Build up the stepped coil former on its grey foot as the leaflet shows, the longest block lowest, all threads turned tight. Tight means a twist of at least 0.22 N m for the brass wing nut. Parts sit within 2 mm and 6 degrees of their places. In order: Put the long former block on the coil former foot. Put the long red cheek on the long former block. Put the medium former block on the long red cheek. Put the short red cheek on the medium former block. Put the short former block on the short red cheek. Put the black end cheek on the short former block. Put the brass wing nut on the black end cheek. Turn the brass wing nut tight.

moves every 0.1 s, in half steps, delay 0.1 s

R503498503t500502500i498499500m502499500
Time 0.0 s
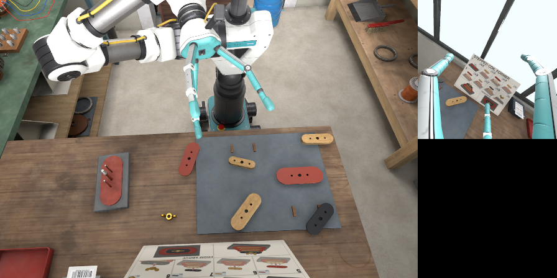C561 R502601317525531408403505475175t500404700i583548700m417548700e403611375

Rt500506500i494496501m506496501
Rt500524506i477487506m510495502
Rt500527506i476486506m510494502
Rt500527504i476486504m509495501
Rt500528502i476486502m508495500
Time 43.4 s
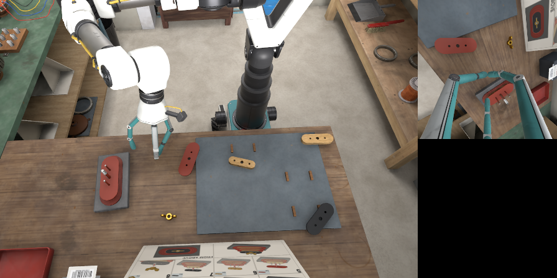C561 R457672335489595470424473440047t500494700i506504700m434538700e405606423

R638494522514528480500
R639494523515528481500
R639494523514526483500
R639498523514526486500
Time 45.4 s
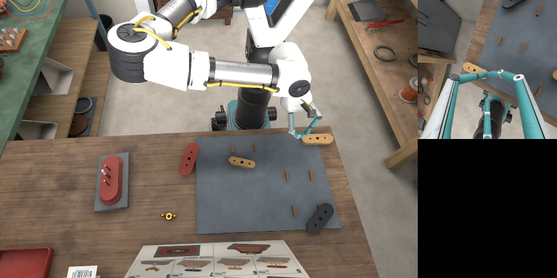C561 R573680355541590486411542515047t500494700i506504700m434538700e458592354

R572530509529522467500
R562534510531522471500
R547534506531522477500
R531532505528518483500
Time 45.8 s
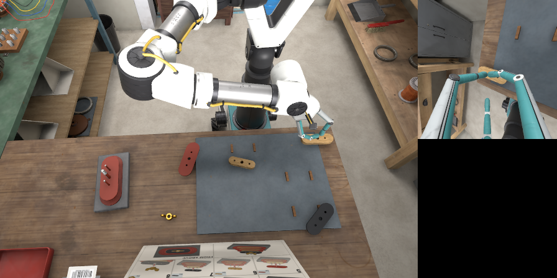C561 R586685356555583495423553535047t500494700i506504700m434538700e460603352

R518526504522514488500
R509522503515510493500
R506518503510506496500
R503514503
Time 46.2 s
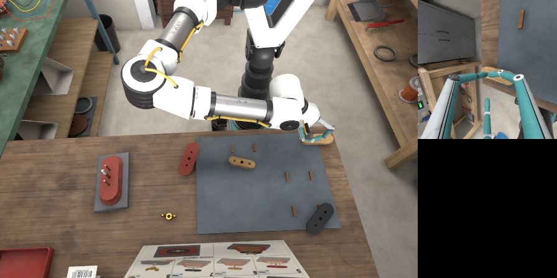C561 R590689357561579501430553548047t500494700i506504700m434538700e459612352

hold
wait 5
R500500503
hold
hold
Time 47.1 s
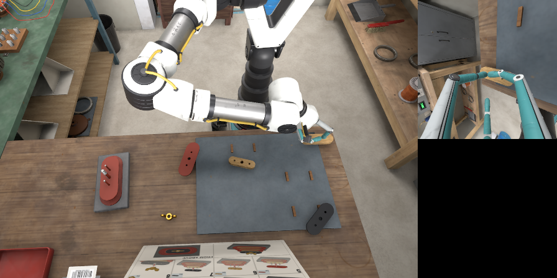C561 R590691357561579501431553549047t500494700i506504700m434538700e459614352

R503502500t500504500i496497500m504498500
R503506497
R503508494m504498500
R501512493m504498500
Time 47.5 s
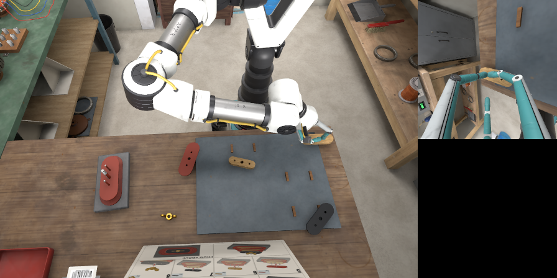C561 R590692357561579501431553549043t500495700i505504701m437536700e459614352

R501520490m504498500
R501528487m504498500e497516503
R501530490m504498500e499514501
R501526496500500500500m504498500
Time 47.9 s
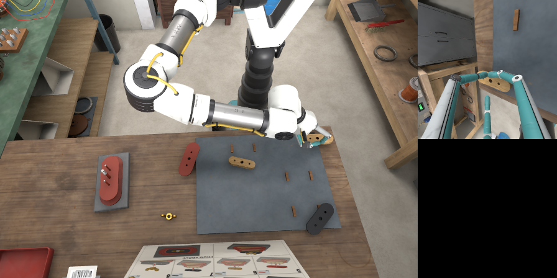C561 R590696354561579501431553549039t500495701i505504701m443533700e459617353

R501518501m504498500
R501512501m504497500
R501506501m504497500
Rm504497500
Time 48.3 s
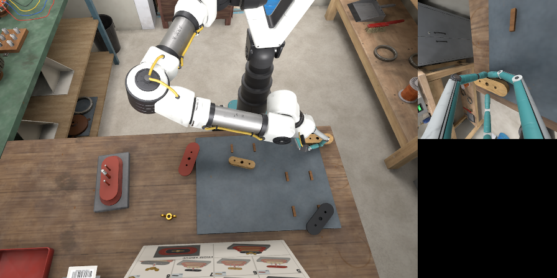C561 R590699354561579502431553550035t500495701i505504701m448530700e460618353

Rm504498500
Rm504498500
Rm504498500
Rm504498500
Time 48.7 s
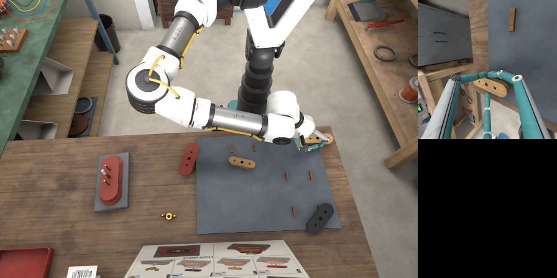C561 R590699354561579502431553550031t500495701i505504701m452528700e460618353

Rm504498500
Rm504497500
Rm504497500
Rm504497500
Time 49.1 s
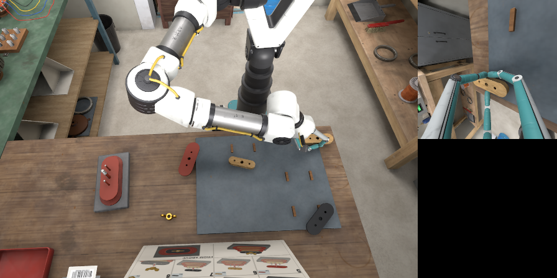C561 R590699354561579502431553550028t500495701i505504701m457525700e460618353

Rm504498500
Rm505498500
Rm505498500
Rt500504499i496496498m502499500
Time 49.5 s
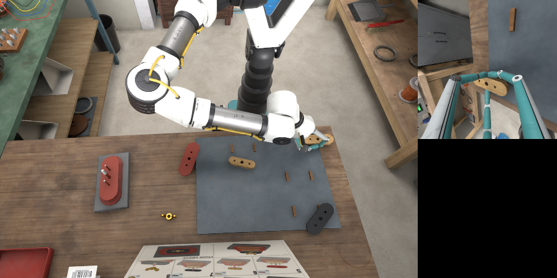C561 R590699354561579502431553550025t500495701i505504701m461523700e460618353

Rt500510496i489493495m509495499
Rt500515494i483489492m516491497
Rt500516493i480487490m518489496
hold
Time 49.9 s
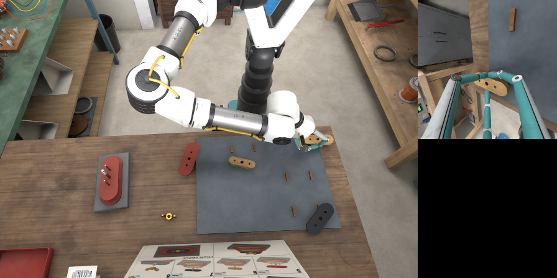C561 R590699354561579502431553550022t500497700i504504700m463522699e460618353

hold
R501484504500502500500
R500466503500504500500
R490442502500514500500
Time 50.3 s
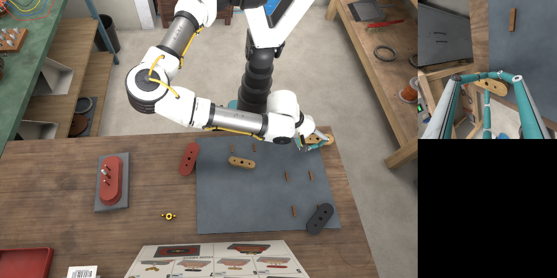C561 R590698354562579501431553550021t500498699i504504700m463521699e460618353

R476428502500522500500
R449418498500532500500e442442528
R422416494501536501500e420440545
R401424490501536501500e399448564
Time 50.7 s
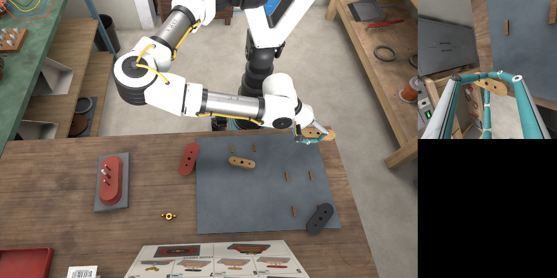C561 R584686353561579493439553559021t500498699i504504700m462521699e455611354

R390434490500532500500e391462581
R384446488499530501500e385472592
R380452486499528501500e390484605
R378460485501526501500e394490615
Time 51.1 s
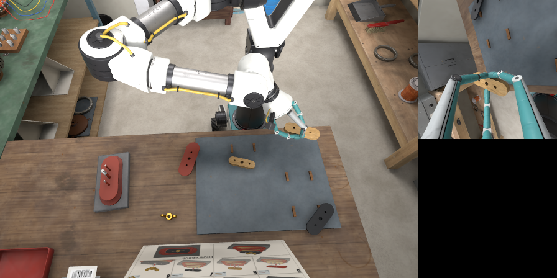C561 R564675350559579480452553570021t500498699i504504700m462521699e437603367

R377464486501524501500
R375470485501522501500
R375472485499522501500
R374476483499522501500
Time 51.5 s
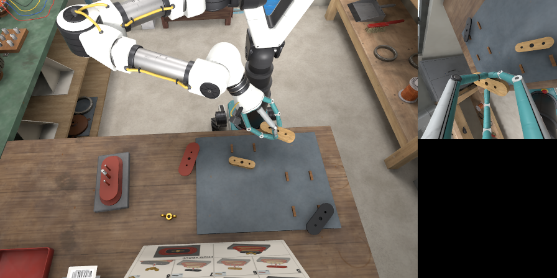C561 R542669346555579473463553576021t500498699i504504700m462521699e419602387

R374478483500522500500
R374480483500522500500
R374482483500522500500
R374484483500520503500
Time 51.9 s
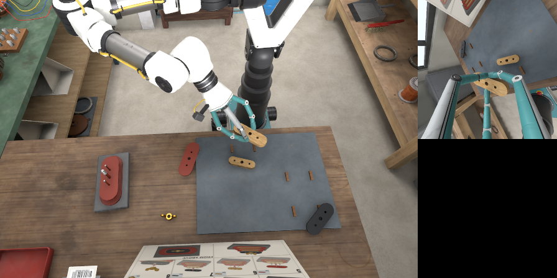C561 R519666342551579465473553580021t500498699i504504700m462521699e408606411

R374486483501520501500
R374486481500520500500
R372488482500522500500
R372490482499522501500
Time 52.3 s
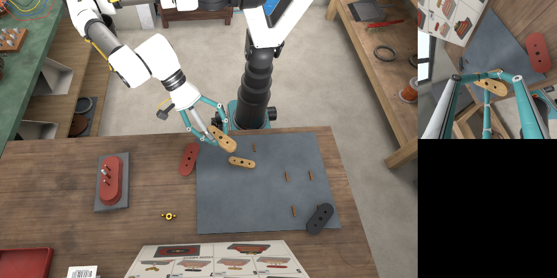C561 R496664339546579460483553583021t500498699i504504700m462521699e404608432

R372492482499522501500
R372494482499522501500e502522572
R372494482500522500500e505524561
R372496482500522500500e505522549
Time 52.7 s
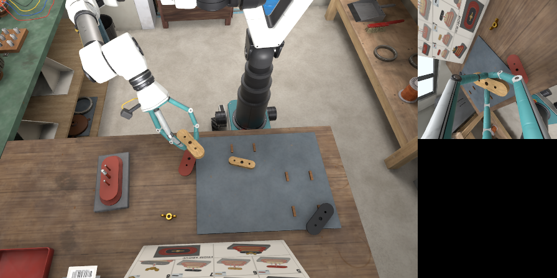C561 R473663335540579453494553584021t500498699i504504700m462521699e404610447

R374496483500524500500e506514542
R374498483499524501500e505508538
R374502483500526503500e505506527
R372504482500528503500e506506520
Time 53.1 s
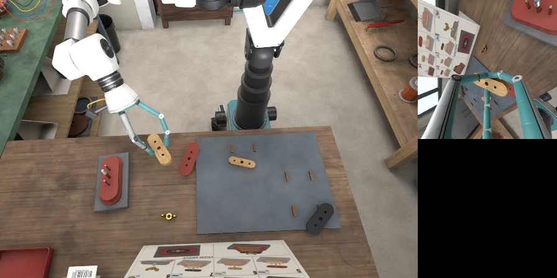C561 R450663331534579448506553585021t500498699i504504700m462521699e405613454

R372506482499530501500
R375508482499534501500
R381512485499536501500
R402516486499538501500e500502506
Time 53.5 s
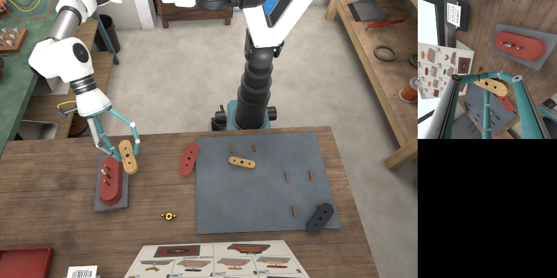C561 R427664327524579443521553582021t500498699i504504700m462521699e406613458

R428518491499534501500
R457514495499528501500
R479510499500522500500
R493506502500516500500
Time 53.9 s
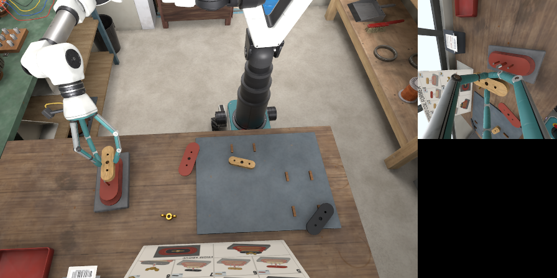C561 R414668325512578439536554576021t500498699i504504700m462521699e406613459

hold
hold
hold
hold
hold
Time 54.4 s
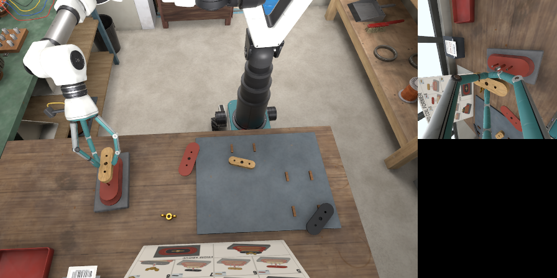C561 R413669325509578439540553574021t500498699i504504700m462521699e406613459

hold
R504496501
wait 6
R496500501
R489506500501500501500
R480512497503498503500
R476516496503498506500
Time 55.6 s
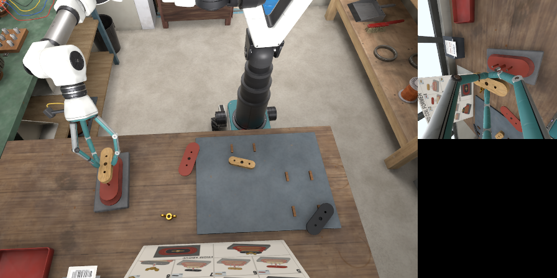C561 R412669325509579439540553575021t500498699i504504700m462521699e406613459

R476516496503498506500
R479514499
R486512500
R493510502501500501500
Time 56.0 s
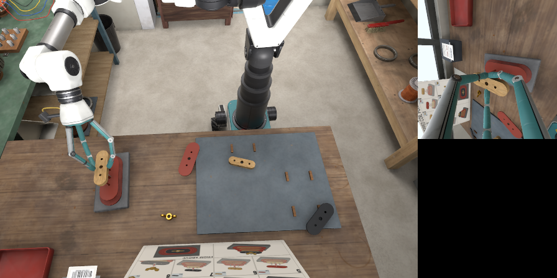C561 R408672324508580440538553576021t500498699i504504700m462521699e406612457

R499508501
R501508501
R501506501
R501506501
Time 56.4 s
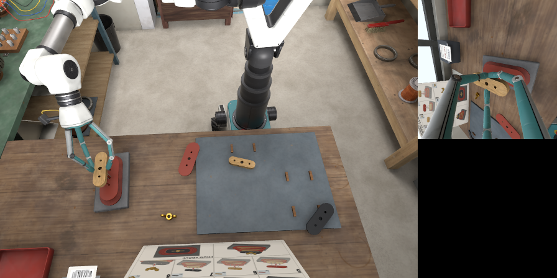C561 R407675324508580441537552577021t500498699i504504700m462521699e406612456

R503504503
R503504503
hold
hold
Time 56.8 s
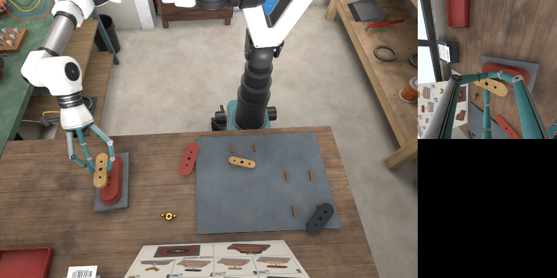C561 R407676324507580441537553576021t500498699i504504700m462521699e406612456

hold
R504504501500498500500
R504514501
R503522503
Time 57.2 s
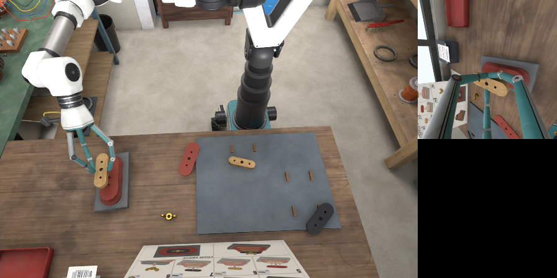C561 R407677324508580441537553577021t500498699i504504700m462521699e406612456

R503528503500498500500
R503536503e499508496
R501542501e498510493
R501542501
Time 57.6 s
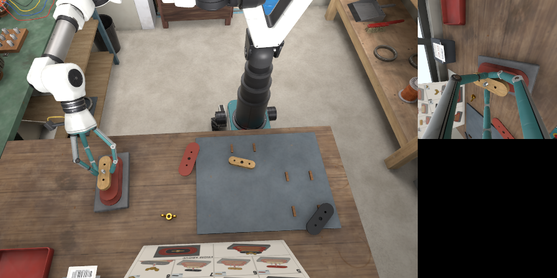C561 R407683324509581441536552577021t500498699i504504700m462521699e405612455

R503534503
R503524503
R503516503
hold
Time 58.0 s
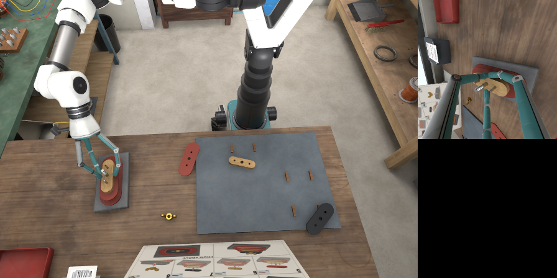C561 R407689324509581441536552577021t500498699i504504700m462521699e405613454

hold
R503498503
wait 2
Rt500496500i502499499m491505500
hold
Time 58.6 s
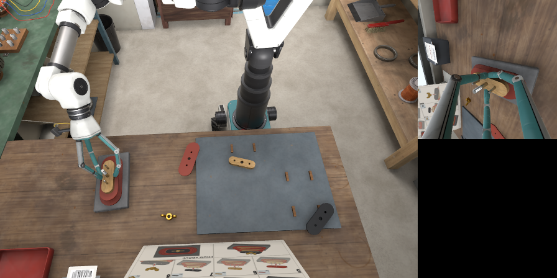C561 R407690324509580441536552577022t500497699i504504700m462520699e405613454

Rm491506500
Rm492506500
Rm492506500
hold
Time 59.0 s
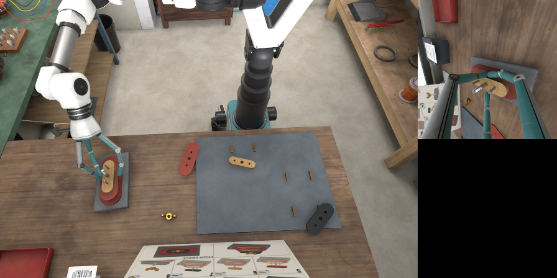C561 R407690324509581441536552577035t500494699i506504700m450528699e405613454

hold
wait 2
R500484500
R497468500
R499444501
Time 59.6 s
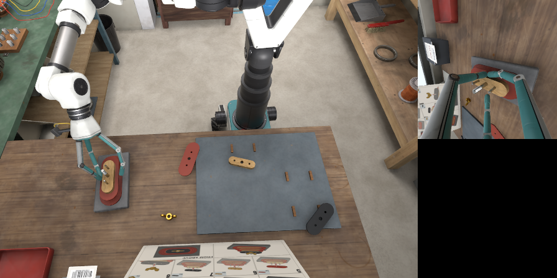C561 R407690324509581441536552577038t500494699i506504700m446531699e405613454

R503426503500502500500
R521424507503510508500e500494508
R540436511505520518500e500492503
R571452519506528525500e499490496
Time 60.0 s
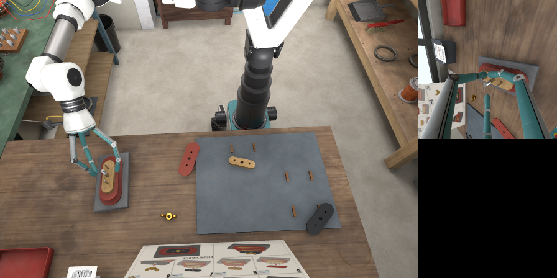C561 R407680324507581442537552577038t500494699i506504700m446531699e405612456

R594468527506532525500
R609480531510530515500
R615490531518526504500
R611496530528520491500
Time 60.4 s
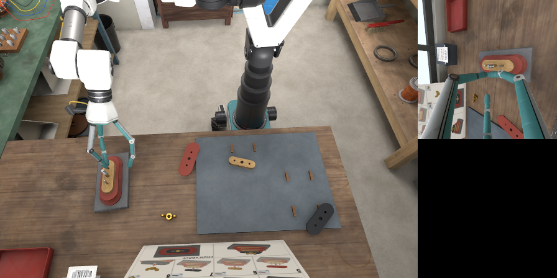C561 R419674328486582445542555572038t500494699i506504699m446531699e405610453

R606504528534516483500
R601510528536514477500
R597514527538512475500
R594518524538512475500
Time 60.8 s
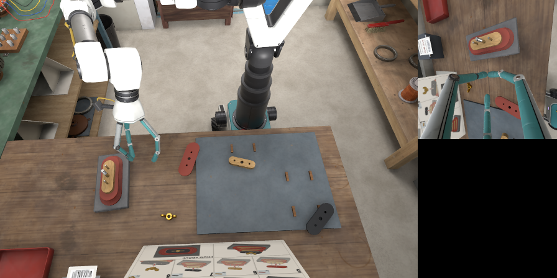C561 R438675334488592462554538575038t500493699i506504699m446531699e404607439

R592524523538512475500
R594534524535514475500
R591542524534516474500
R578550523528518477500
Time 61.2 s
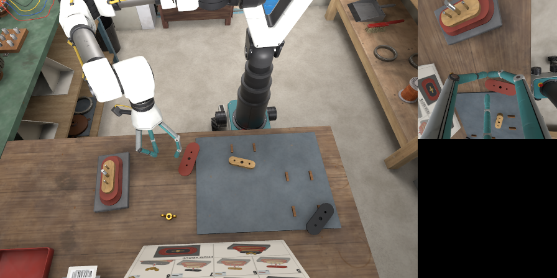C561 R455680339500599483564513576038t500493699i506504699m446531699e405607425

R560552519524518478500
R538550512515516484500
R521542507511512489500
R510530504
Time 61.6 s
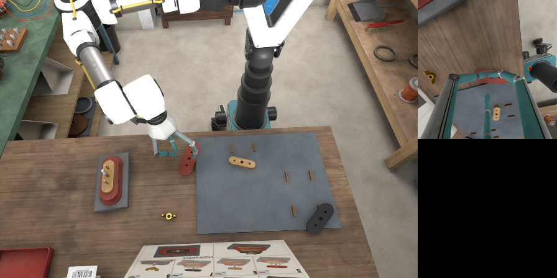C561 R467689343511599498572493570038t500493699i506504699m446531699e407608416

R504518504
R503508503
hold
hold
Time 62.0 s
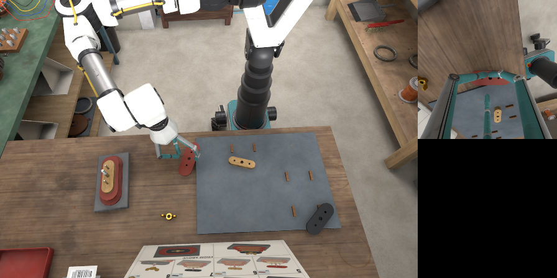C561 R468694343514599500573490567038t500493699i506504699m446531699e407609415

hold
R501510504499500499500
R500524506500498497500
R500534506500498497500
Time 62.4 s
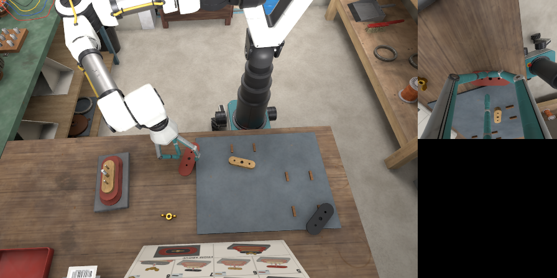C561 R468695344514599500573489567038t500493699i506504699m446531699e407609415

R501534504
R503528503
R503520503
R501510501
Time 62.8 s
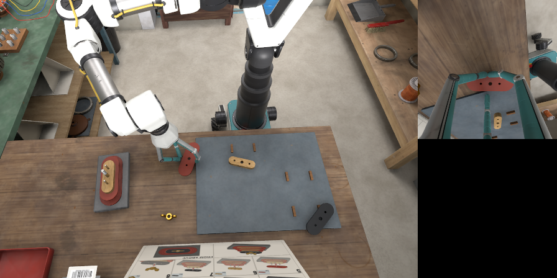C561 R468701344515599500572489568038t500493699i506504699m446531699e407610415

hold
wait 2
Rt500504500i496497500m505497500
hold
Rm505497500
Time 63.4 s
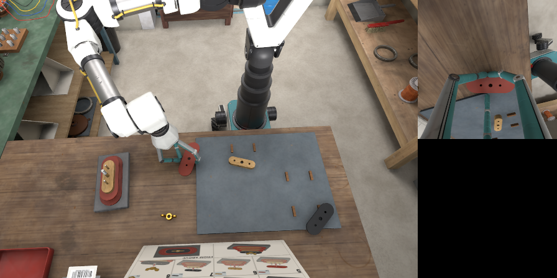C561 R468702344516599500572489568036t500494700i505504700m447530699e407610415

R503498503m505497500
hold
Rt500504498i495496497m504498500
Rt500510496i488492494m511494500
Rt500511496i486491494m512493500
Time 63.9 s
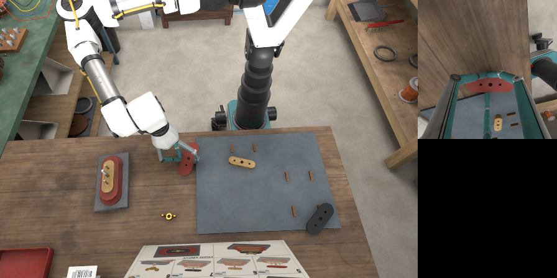C561 R468702344516599500573489568030t500496700i504504700m453527699e407610415

Rt500511496i486490494m513493500
Rt500512495i484489493m512493499
R501496501t500513495i483488492m514492499
R501490501t500514495i481488491m515492499
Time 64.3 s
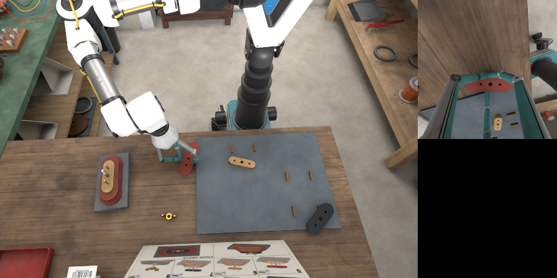C561 R468702344516599500572488568027t500498699i504504700m456525699e407610415

R501480501t500514494i480487490m517491498
R501468501499498501500t500512495i482488491m514492498
R497446500496496504500
R490426499492492509500
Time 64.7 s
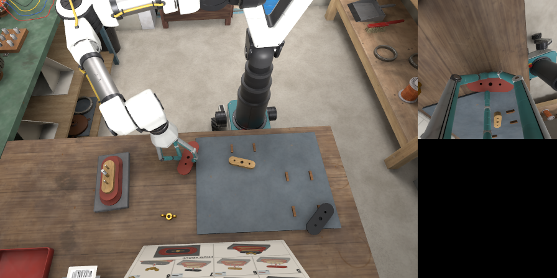C561 R468698344515599500572489568026t500498699i504504700m456525700e407610416

R472406492487488513500
R453398485483484517500
R433402477479482522500
R419414471475482526500
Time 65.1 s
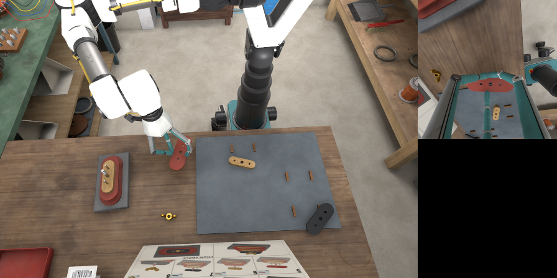C561 R462683341508599492567500574026t500498699i504504700m456525700e406608420

R406430467476484527500
R398444465478484529500
R392456459481484529500
R390466458485484527500e496504524
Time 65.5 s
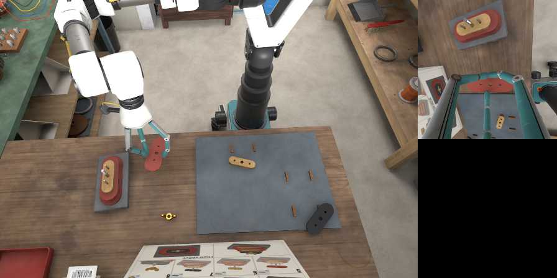C561 R444672334494598479558521579026t500498699i504504700m456525700e405606426

R389476456497484520500
R388482455510482510500t500513494i481487490m515492498
R399490458524482498500t500515494i479486489m518490498
R417496464531484488500t500516493i477485488m520489497e509494433
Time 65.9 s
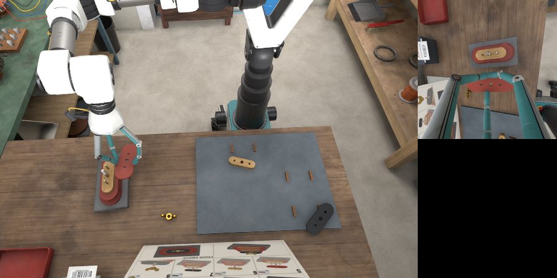C561 R424668326487597478547526584026t500498699i504504700m456525700e405606427

R443500473529486484500t500517493i476484487m522488497e513490432
R463500481527488484500e513490438
R479502490520490488500e511496449
R489500495514492491500e509498462
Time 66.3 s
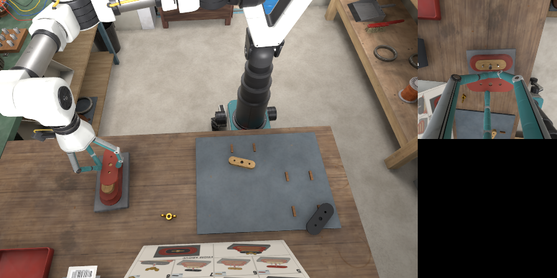C561 R414669323498600495541506591026t500498699i504504700m456525700e407605416

R494500497508494494500
hold
hold
hold
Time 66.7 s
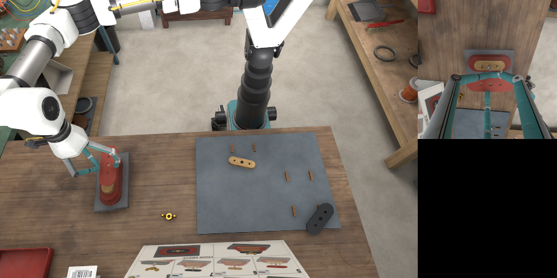C561 R413669322501600500538499593026t500498699i504504700m456525700e408605411

hold
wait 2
R496502501501500499500
R487506499
R477512497
